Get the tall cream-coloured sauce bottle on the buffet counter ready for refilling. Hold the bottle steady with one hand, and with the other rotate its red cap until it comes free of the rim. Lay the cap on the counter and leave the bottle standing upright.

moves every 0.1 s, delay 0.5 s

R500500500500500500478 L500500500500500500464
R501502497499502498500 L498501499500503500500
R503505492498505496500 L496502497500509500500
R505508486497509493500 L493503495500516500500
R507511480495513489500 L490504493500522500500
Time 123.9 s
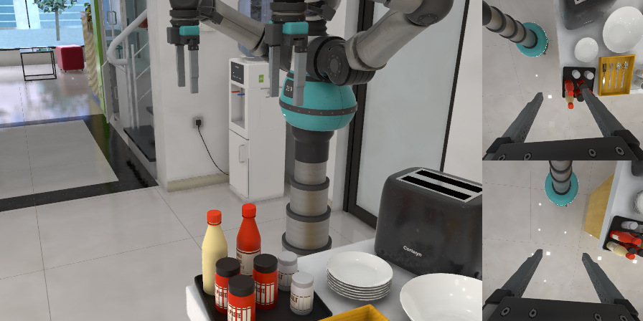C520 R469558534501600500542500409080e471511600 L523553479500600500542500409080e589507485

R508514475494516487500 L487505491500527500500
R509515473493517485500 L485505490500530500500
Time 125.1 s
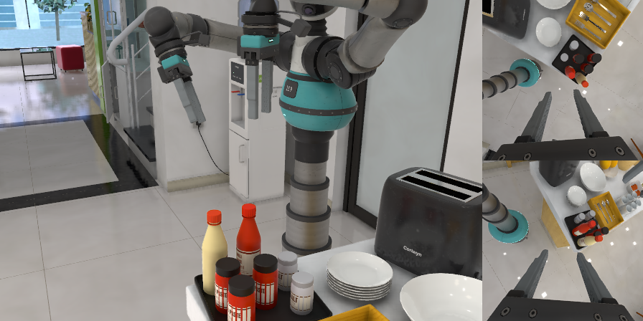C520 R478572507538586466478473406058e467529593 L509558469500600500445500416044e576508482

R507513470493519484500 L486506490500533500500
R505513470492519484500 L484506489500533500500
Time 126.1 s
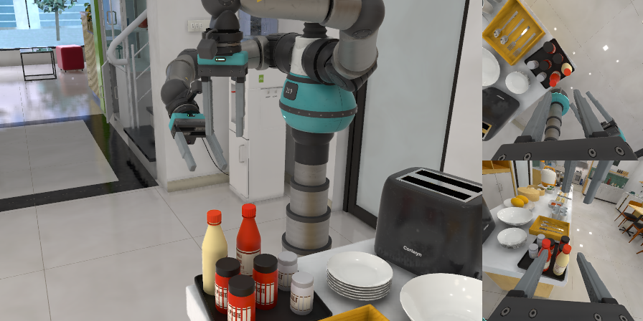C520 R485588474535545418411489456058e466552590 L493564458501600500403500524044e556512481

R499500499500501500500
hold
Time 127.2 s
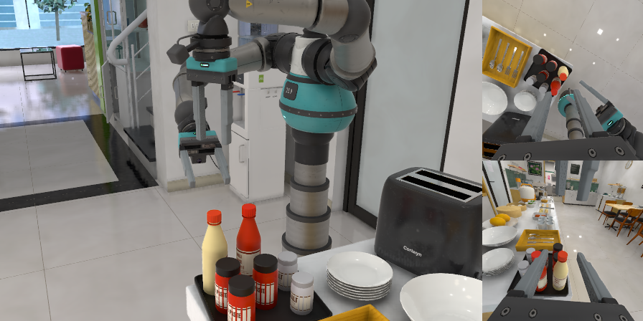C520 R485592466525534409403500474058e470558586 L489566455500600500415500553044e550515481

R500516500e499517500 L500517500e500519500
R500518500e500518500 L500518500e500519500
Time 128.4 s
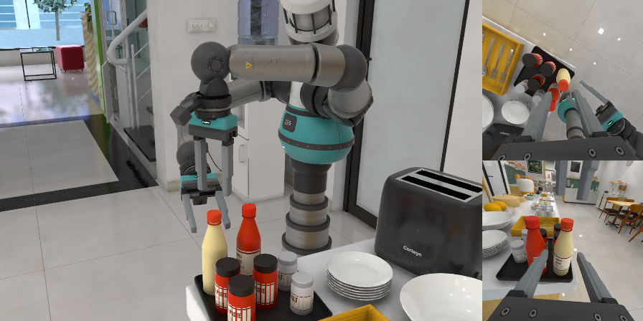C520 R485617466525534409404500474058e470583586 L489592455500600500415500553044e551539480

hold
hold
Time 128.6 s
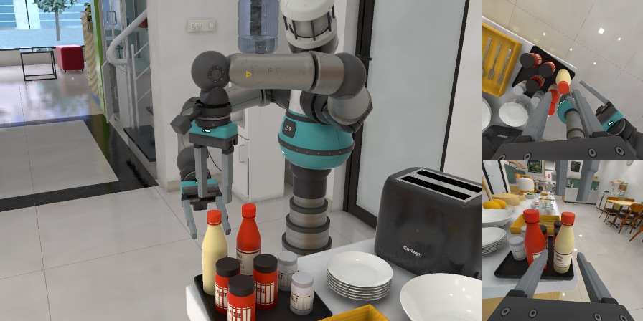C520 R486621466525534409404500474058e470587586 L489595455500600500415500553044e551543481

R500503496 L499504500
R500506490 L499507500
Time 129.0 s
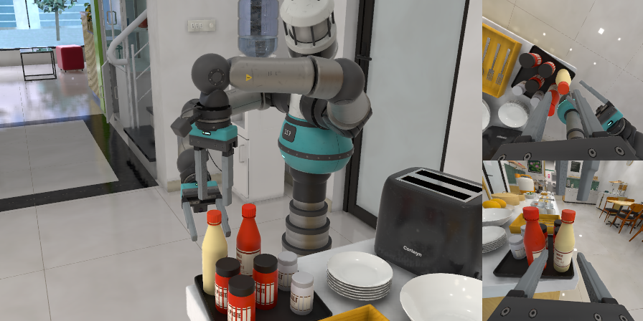C520 R485621466525534409404500474058e470587586 L489596455500600500415500553044e550544481

R505509479 L500514500
R505508480 L500513500
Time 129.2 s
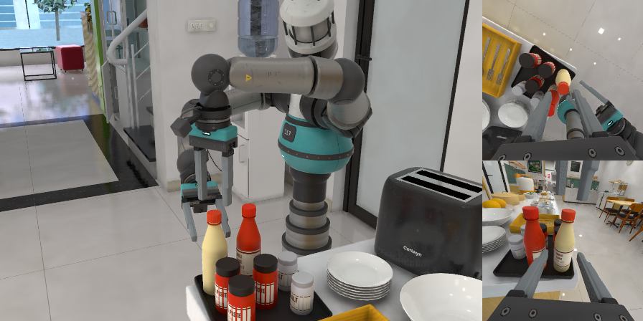C520 R485621466525534409404500474058e470587586 L489596455500600500415500553044e550545481

R505507484 L500510500
R503505489500500499500 L500507500
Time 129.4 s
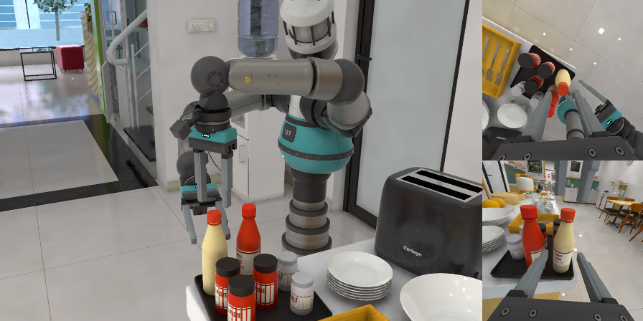C520 R485623464525534409404500474058e471590584 L488597455500600500415500553044e550545481

L500504500
hold
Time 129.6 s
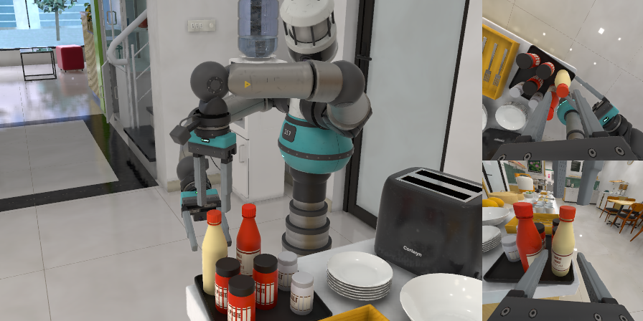C520 R486624460525534409404500473058e475593580 L488600455500600500415500553044e550546480

R500500500
hold
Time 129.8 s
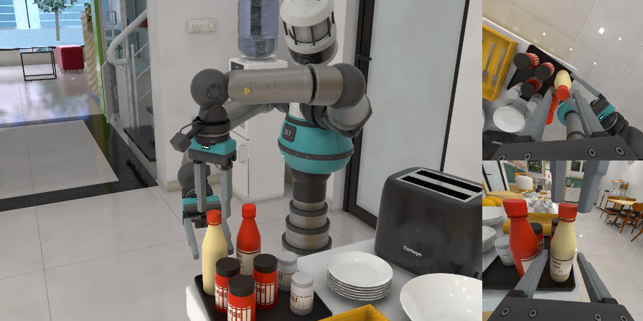C520 R487626455525534409404500473058e480595576 L488603455500600500415500553044e551547480

R500500500500500500494
R500500500
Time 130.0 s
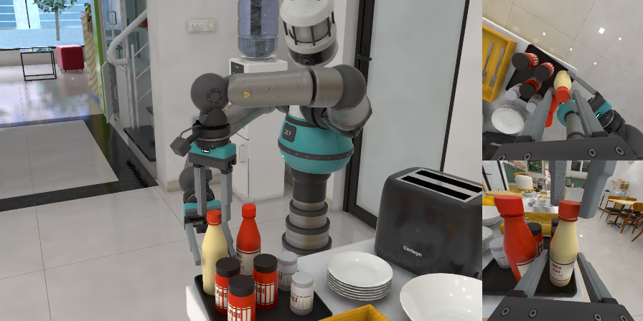C520 R488627452525534409404500473058e484597572 L488604455500600500415500553044e551547480

R500500500500500500494
hold
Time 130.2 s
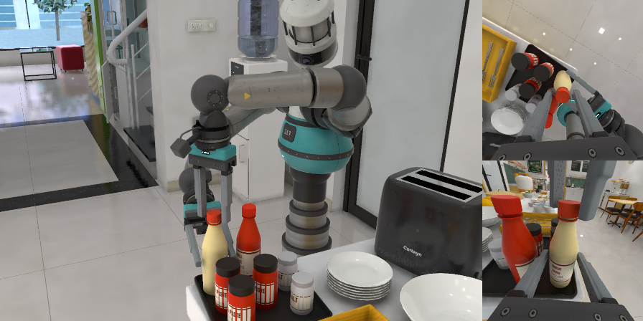C520 R488627452525534409404500473058e484597572 L488605455500600500415500553044e551548479

R500500500500500500494
hold
R500500500500500500494
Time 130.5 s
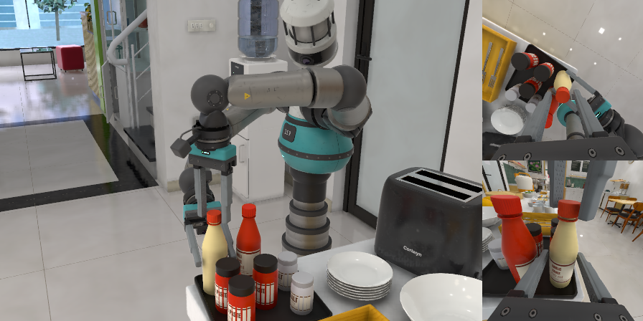C520 R488627452525534409404500473054e484597572 L488605455500600500415500553044e551548479

hold
hold
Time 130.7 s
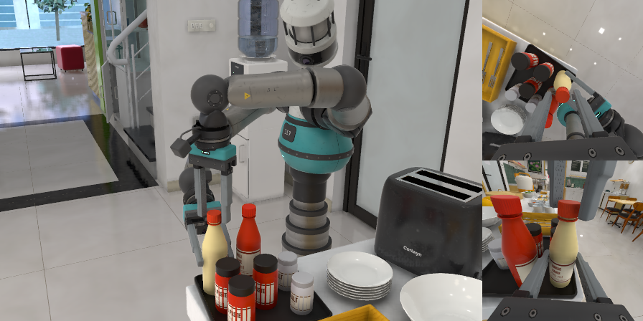C520 R488627452525534409404500473049e484597572 L488605455500600500415500553044e551548479

L500500500500500500460
L500500500500500500460
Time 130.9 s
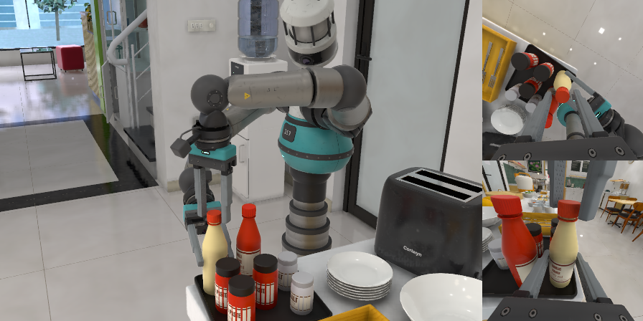C520 R488627452525534409404500473049e484597572 L488605455500600500415500553044e551548479

L500500500500500500460
L500500500500500500467
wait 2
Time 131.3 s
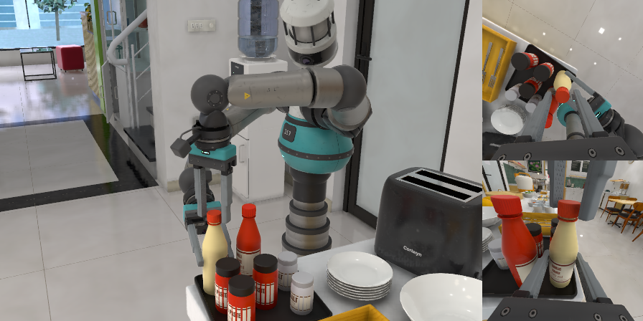C520 R488627452525534409404500473049e484597572 L488605455500600500415500553044e551548479

L500500500500494500500
L500500500499483500500
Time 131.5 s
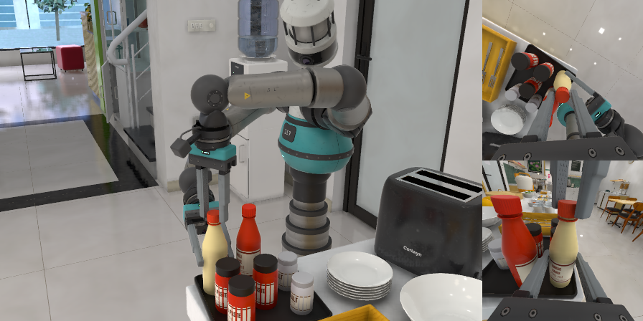C520 R488627452525534409404500473049e484597572 L488605455500600500415500553029e551548479

L500500500499470500500
L500500500500458500500
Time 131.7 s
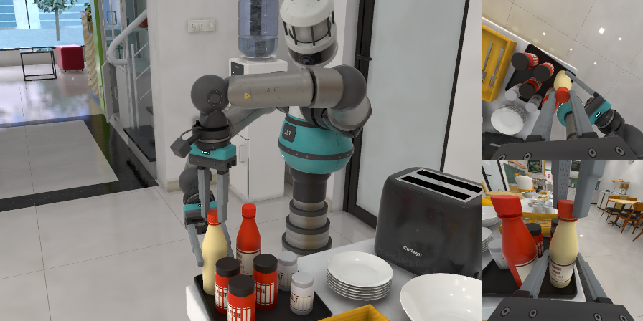C520 R488627452525534409404500473049e484597572 L488605455500600500415500553027e551548479

L500500500500450500500
L500500500499448500500
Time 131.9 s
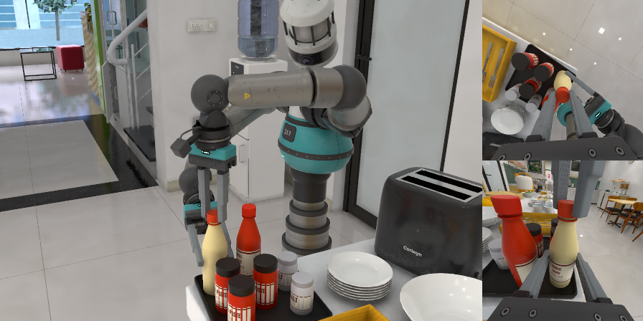C520 R488627452525534409404500473049e484597572 L488605455500600500415500552027e551548479

L499500500499447500500
L499500500499447500500
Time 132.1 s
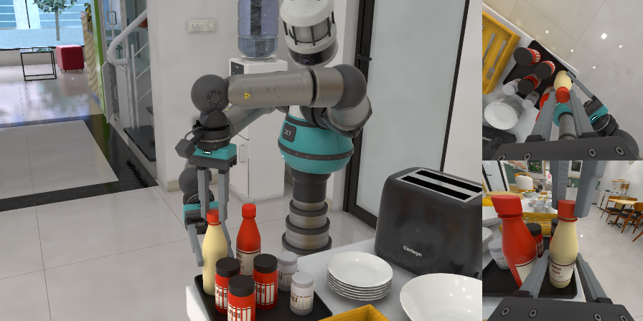C520 R488627452526534409404500473049e484597572 L488605455500600500407500538027e551547480

L500500499499446500500
L500500500500446500500
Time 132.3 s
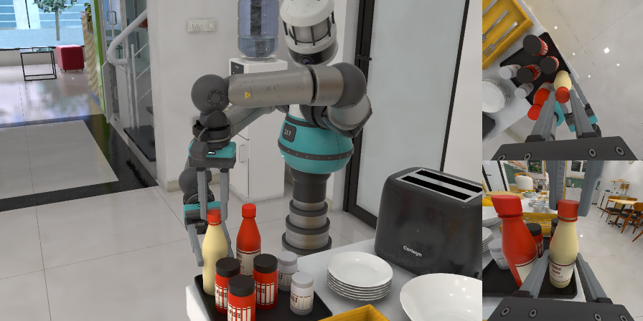C520 R488627452526534409404500473049e484597572 L488605455500600501400500504027e551546480

L500500500500446500500
L500500500499446500500
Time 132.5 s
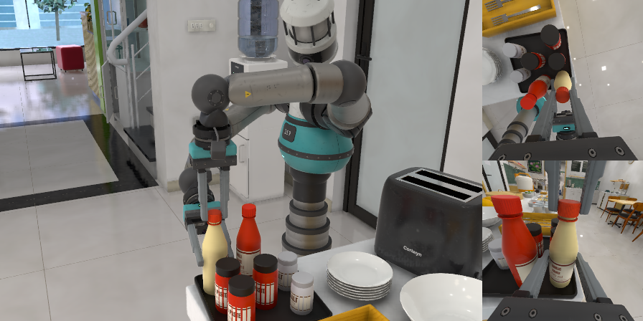C520 R488627452525534409404500473049e484597572 L488604455500600500406500465027e551545480

L500499500499447500500
L500499500500447499500
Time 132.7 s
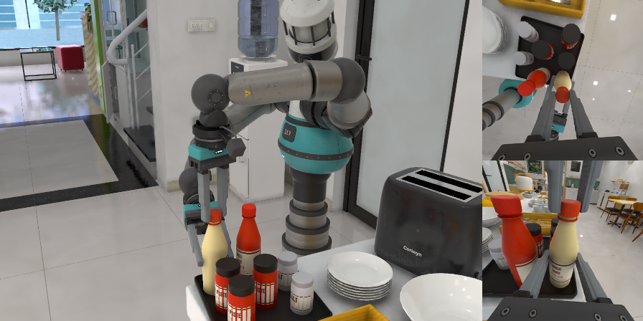C520 R488627452525534409404501473049e484597572 L488604455500600500428500431027e550544481

L499499499500446500500e497498502
L500499500500446500500e500501499
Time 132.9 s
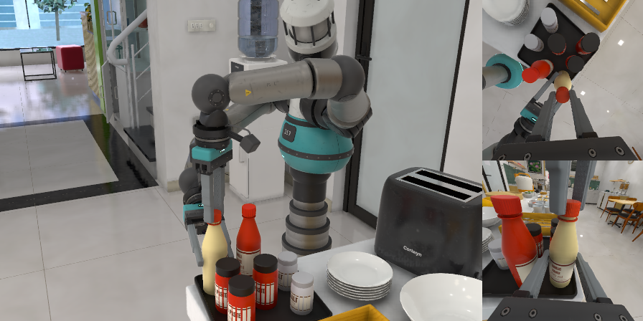C520 R488627452525534409404501473049e484597572 L488604455500600500462500408027e550543482

L500499500500446500500
L500500500500447500500e500501499
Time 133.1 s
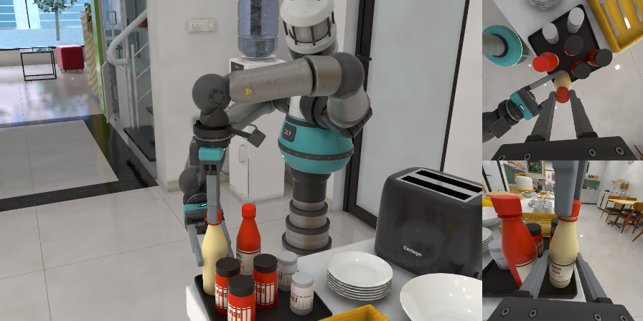C520 R488627452526534409404501473049e484597572 L488604455499600500501500400027e550542483

L500499500500446500500
L500499500500446500500e500501499
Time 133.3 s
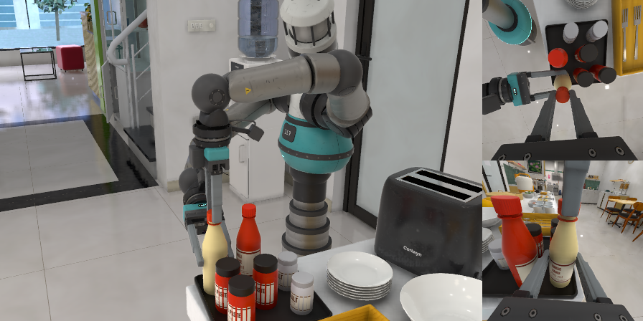C520 R488627452526534409404501473049e484597572 L488604455500600500541500409027e549541484

L500499500500446500500
L500499500500447500500e499500500
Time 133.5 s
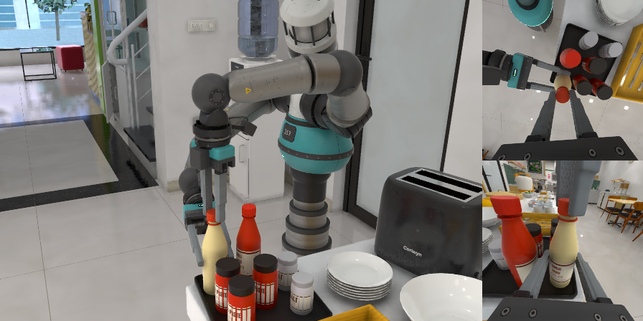C520 R488627452526534409404501473049e484597572 L488604455499600500574501432027e550541483

L500499500500446500500e499501499
L500499500500446500500e500501499
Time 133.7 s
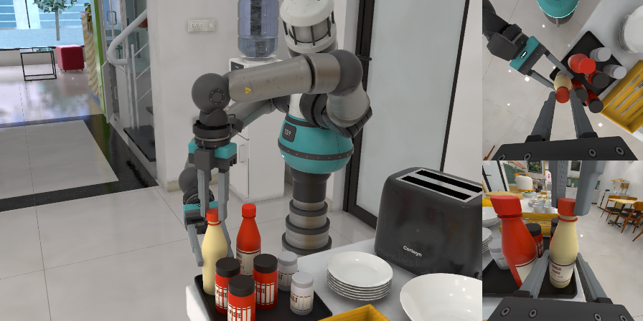C520 R488627452526534409404501473049e484597572 L488604455499600500594501467027e550541483

L500499500500448500500e500501499
L500498500500451500500
